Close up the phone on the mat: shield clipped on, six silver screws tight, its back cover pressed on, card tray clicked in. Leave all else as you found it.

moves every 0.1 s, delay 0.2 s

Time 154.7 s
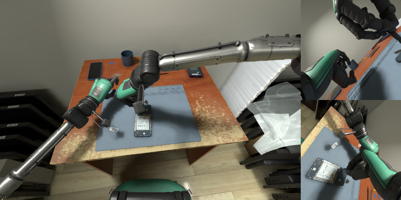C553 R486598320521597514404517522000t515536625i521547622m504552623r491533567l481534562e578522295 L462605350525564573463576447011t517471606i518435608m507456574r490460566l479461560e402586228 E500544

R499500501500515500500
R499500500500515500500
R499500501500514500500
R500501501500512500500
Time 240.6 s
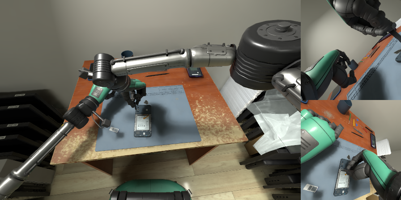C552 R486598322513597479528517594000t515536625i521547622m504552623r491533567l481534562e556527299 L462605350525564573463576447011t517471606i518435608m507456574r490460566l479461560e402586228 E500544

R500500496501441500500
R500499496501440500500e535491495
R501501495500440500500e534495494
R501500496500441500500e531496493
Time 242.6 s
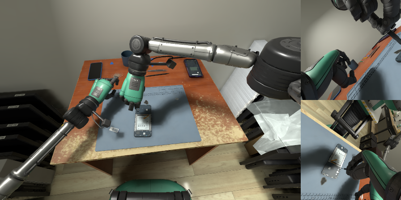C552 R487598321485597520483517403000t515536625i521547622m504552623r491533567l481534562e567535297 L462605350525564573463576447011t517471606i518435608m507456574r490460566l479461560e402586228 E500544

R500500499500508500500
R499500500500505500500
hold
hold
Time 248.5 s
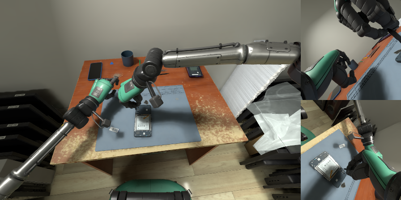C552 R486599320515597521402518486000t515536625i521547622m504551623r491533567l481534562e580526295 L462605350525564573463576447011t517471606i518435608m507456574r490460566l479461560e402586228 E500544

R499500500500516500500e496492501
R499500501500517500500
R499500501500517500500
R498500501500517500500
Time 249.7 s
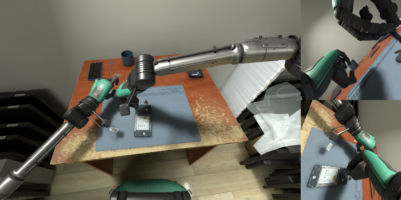C552 R485599320523597510410518540000t515536625i521547622m504552623r491533567l481534562e576523296 L462605350525564573463576447011t517471606i518435608m507456574r490460566l479461560e402586228 E500544

R501501501500505500500
R501501501500510500500e496497501
R500500501500515500500
R499500501500517500500
R499500501500519500500
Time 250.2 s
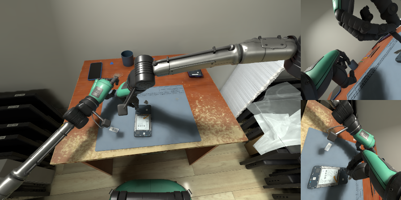C552 R485599320524597508414517548000t515536625i521547622m504551623r491533567l481534562e575522296 L462605350525564573463576447011t517471606i518435608m507456574r490460566l479461560e402586228 E500544

R499501501500520500500
R499501501500520500500
R499500502500519500500
R500500502500519500500
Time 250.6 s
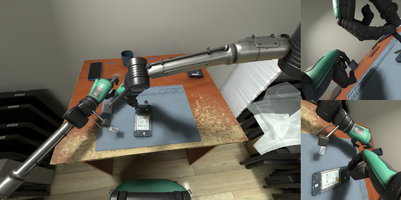C553 R485599320525597501430517569000t515536625i521547622m504551623r491533567l481534562e571523297 L462605350525564573463576447011t517471606i518435608m507456574r490460566l479461560e402586228 E500544

R500500502500519500500e487499502
R500500501500520500500
R500500502500520500500
R500501502500519500500
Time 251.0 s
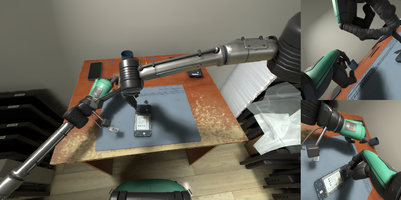C553 R485599321524597493454517587000t515536625i521547622m504551623r491533567l481534562e567523298 L462605350525564573463576447011t517471606i518435608m507456574r490460566l479461560e402586228 E500544

R500501502500519500500
R501500501500519500500
R500500501500520500500
R500500501500520499500
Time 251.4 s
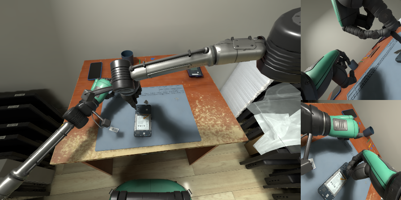C552 R485599322522597488476517595000t515536625i521547622m504551623r491533567l481534562e563524298 L462605350525564573463576447011t517471606i518435608m507456574r490460566l479461560e402586228 E500544

R500501501500519499500e487501500
R501501502500519500500
R501500501500519500500
R501501501500516500500
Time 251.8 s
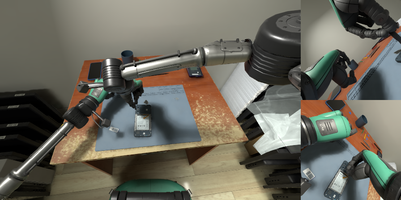C553 R485599322517597482506517598000t515536625i521547622m504551623r491533567l481534562e558525298 L462605350525564573463576447011t517471606i518435608m507456574r490460566l479461560e402585228 E500544

R501500501500512500500
R501500501500507500500
R500500500500503500500
hold
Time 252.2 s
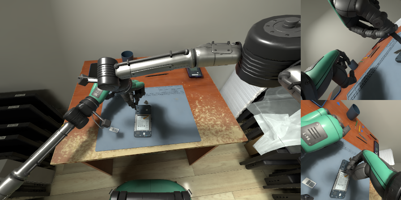C552 R485599323514597479523517596000t515536625i521547622m504551623r491533567l481534562e555527299 L462606350525564573463576447011t517471606i518435608m507456574r490460566l479461560e402586228 E500544

hold
hold
R501501500500504500500
R501501500500510500500
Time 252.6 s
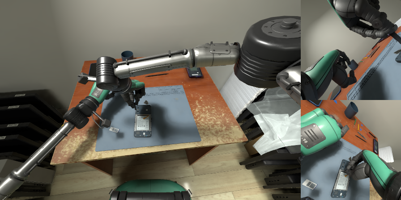C552 R485599323514597479524517596000t515536625i521547622m504551623r491533567l481534562e555528299 L462606350525564573463576447011t517471606i518435608m507456574r490460566l479461560e402586228 E500544

R501500500500515500500
R501500501500518500500e491502500
R501501501499519500500
R502501501500519500500
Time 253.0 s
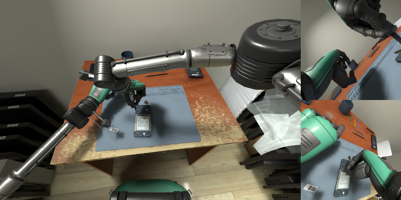C552 R485599323509597477544517588000t515536625i521547622m504551623r491533567l481534562e553529298 L462606350525564573463576447011t517471606i518435608m507456574r490460566l479461560e402586228 E500544

R502500500500519500500
R502500500500520500500
R501501501500520500500
R501501500499519500500
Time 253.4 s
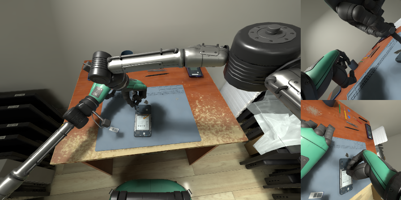C552 R486599323502597475566517573000t515536625i521547622m504551623r491533567l481534562e550530298 L462605350525564573463576447011t517471606i518435608m507456574r490460566l479461560e402586228 E500544

R501500500499519500500
R502500500500519500500
R502501500500519500500
R502501500500519500500
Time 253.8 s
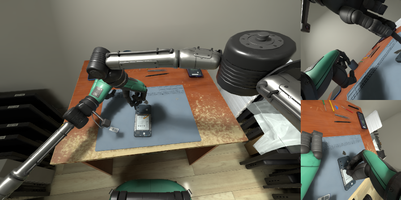C552 R486599323496597475581518556000t515536625i521547622m504551623r491533567l481534562e547533298 L462605350525564573463576447011t517471606i518435608m507456574r490460566l479461560e402586228 E500544

R502500500500517499500
R501500500500513500500
R500501500500507500500
hold
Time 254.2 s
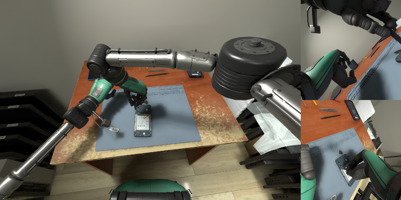C552 R486599323491597477592517536000t515536625i521547622m504551623r491533567l481534562e546535297 L462605350525564573463576447011t517471606i518435608m507456574r490460566l479461560e402586228 E500544

hold
R501499500500501500500
R501498500
R500497500500497500500
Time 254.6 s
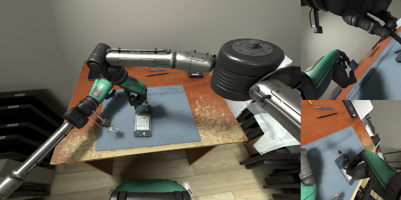C552 R486599323490597477593517533000t515536625i521547622m504551623r491533567l481534562e546536297 L462605350525564573463576447011t517471606i518435608m507456574r490460566l479461560e402586228 E500544

R499497499500491500500
R499497499500481500500
R498498500500470500500
R497499500500456500500e513487502
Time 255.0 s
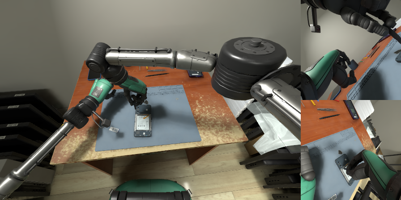C553 R486598323493597476588517544000t515536625i521547622m504552623r491533567l481534562e547535297 L462605350525564573463576447011t517471606i518435608m507456574r490460566l479461560e402586228 E500544

R496500499501447500500
R497499498501442500500
R497500496500441500500e528485502
R497500496500441500500e531485500
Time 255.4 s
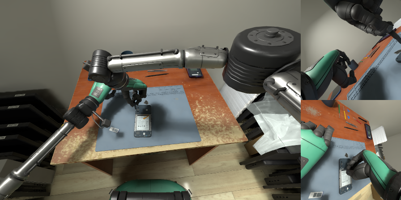C552 R486598323510597477541517590000t515536625i521547622m504552623r491533567l481534562e553530298 L462605350525564573463576447011t517471606i518435608m507456574r490460566l479461560e402586228 E500544

R498500496500441500500e535488498
R499499495500441501500e537491496
R501500495500441501500e536494495
R502500496500442500500e534496494
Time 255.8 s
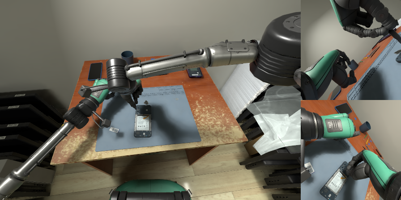C552 R485598321524597491462518591000t515536625i521547622m504552623r491533567l481534562e566525298 L462606350525564573463576447011t517471606i518435608m507456574r490460566l479461560e403586228 E500544

R502499497500442500500e528498494
R502499497500445501500e523496494
R503499498500448501500
R503499499500451501500e510503497
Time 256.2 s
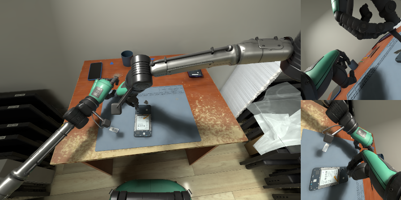C552 R486598320522597514405518527000t515536625i521547622m504552623r491533567l481534562e577523295 L462605350525564573463576446011t517471606i518435608m507456574r490460566l479461560e402586228 E500544

R503500499499452500500
R503500500499450500500
R504500500499446500500
R504500501500442500500
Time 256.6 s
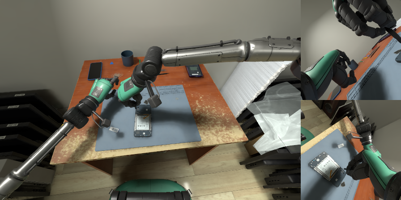C552 R486598320511597523406518470000t515536625i521547622m504552623r491533567l481534562e580527295 L462605350525564573463576447011t517471606i518435608m507456574r490460566l479461560e402586228 E500544

R504500501500440500500
R503500502500443500500
R502500502500451500500e471504505
R502500502500464500500
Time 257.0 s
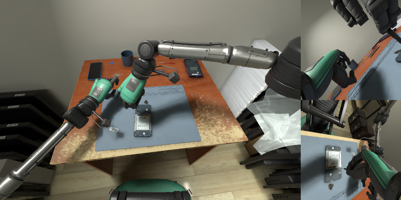C552 R487598321491597524456517412000t515536625i521547622m504552623r491533567l481534562e572535296 L462605350525564573463576447011t517471606i518435608m507456574r490460566l479461560e402586228 E500544

R501500501
R501501500500498499500
R501501500501506499500
R500501500501508500500
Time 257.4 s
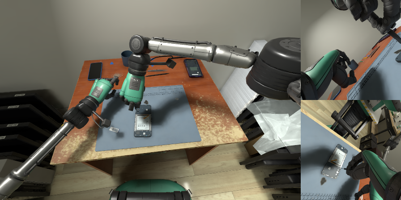C552 R488598321485597520484517403000t515536625i521547622m504552623r491533567l481534562e566535297 L462605350525564573463576447011t517471606i518435608m507456574r490460566l479461560e402586228 E500544

R500501500500508500500
R499501499500506500500
R500500499
hold
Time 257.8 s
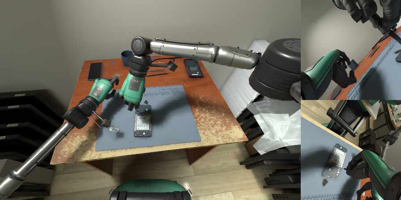C552 R487599321487597521475518405000t515536625i521547622m504552623r491533567l481534562e568535297 L462605350525564573463576447011t517471606i518435608m507456574r490460566l479461560e402586228 E500544

hold
hold
R499499500500502500500
R499499500500504500500
R499500500500505500500
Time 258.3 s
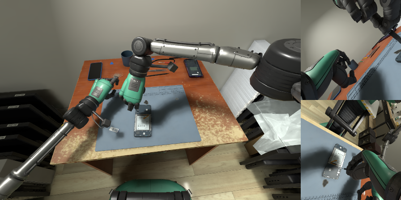C552 R487599321487597522474518405000t515536625i521547622m504552623r491533567l481534562e568535297 L462605350525564573463576447011t517471606i518435608m507456574r490460566l479461560e402586228 E500544

R500500500500504500500
hold
hold
hold
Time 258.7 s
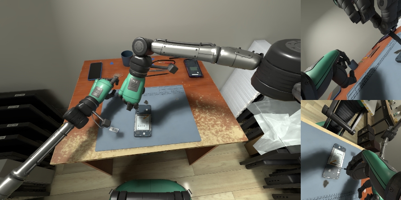C552 R487598321488597522469518407000t515536625i521547622m504552623r491533567l481534562e569535297 L462605350525564573463576447011t517471606i518435608m507456574r490460566l479461560e402586228 E500544

R500500499500502500500
R500500499500504500500
R500500499500505500500
R500500499500504500500
hold
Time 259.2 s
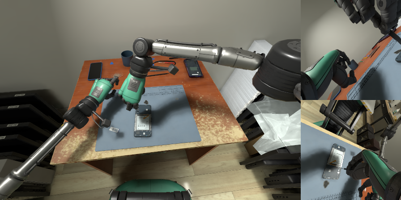C552 R487599321489597523465518408000t515536625i521547622m504552623r491533567l481534562e570536297 L462605350525564573463576447011t517471606i518435608m507456574r490460566l479461560e402586228 E500544

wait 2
R500500500
R500501500500501500500
R500501500500505500500e502497500
R500501500500509500500e505496499
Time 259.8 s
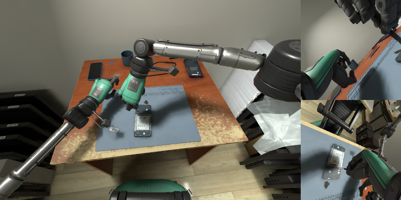C552 R487599321490597523463518409000t515536625i521547622m504552623r491533567l481534562e571536297 L462605350525564573463576447011t517471606i518435608m507456574r490460566l479461560e402586228 E500544

R500500499500514500500
R500500499500517500500
R499500499500519500500
R499500499500519500500
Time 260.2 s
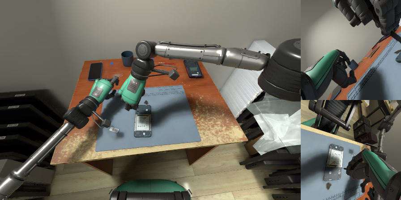C552 R487599321495597525445518419000t515536625i521547622m504552623r491533567l481534562e573535296 L462606350525564573463576447011t517471606i518435608m507456574r490460566l479461560e402586228 E500544

R499500499500519500500
R499499499500519501500e508493499
R499499499500520501500
R498500499500519500500
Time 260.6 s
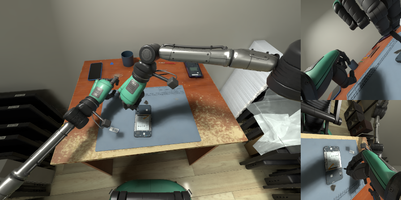C552 R487599320501597525425517436000t515536625i521547622m504552623r491533567l481534562e577533295 L462606350525564573463576447011t517471606i518435608m507456574r490460566l479461560e402586228 E500544

R498500500500519500500
R498500500500519500500
R499499500500516500500
R499499499500512500500
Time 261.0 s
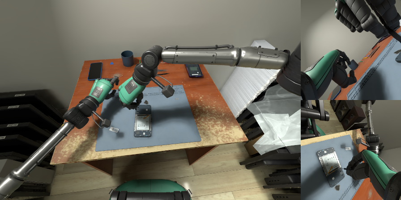C552 R486599320507597524412518456000t515536625i521547622m504552623r491533567l481534562e579531295 L462605350525564573463576447011t517471606i518435608m507456574r490460566l479461560e402586228 E500544

R500500500500507500500
R500500500500503500500
hold
hold
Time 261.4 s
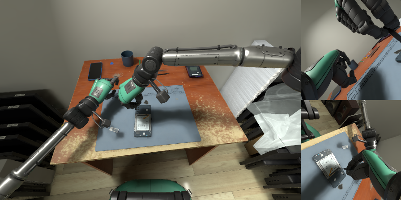C552 R486599320510597523407518466000t515536625i521547622m504552623r491533567l481534562e580530295 L462605350525564573463576447011t517471606i518435608m507456574r490460566l479461560e402586228 E500544

hold
hold
hold
hold
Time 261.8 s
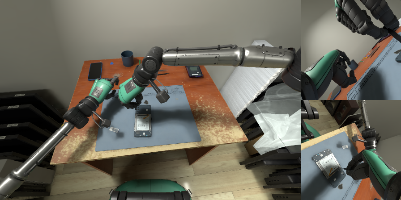C552 R486599320510597523407518466000t515536625i521547622m504552623r491533567l481534562e580530295 L462605350525564573463576447011t517471606i518435608m507456574r490460566l479461560e402586228 E500544

hold
hold
hold
hold
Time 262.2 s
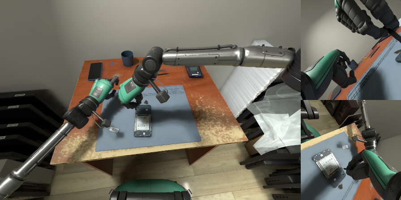C552 R486599320510597523407518466000t515536625i521547622m504552623r491533567l481534562e580530295 L462605350525564573463576447011t517471606i518435608m507456574r490460566l479461560e402586228 E500544

hold
hold
hold
hold
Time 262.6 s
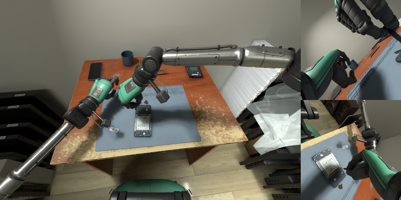C552 R486599320510597523407518466000t515536625i521547622m504552623r491533567l481534562e580530295 L462605350525564573463576447011t517471606i518435608m507456574r490460566l479461560e402586228 E500544

hold
hold
hold
hold
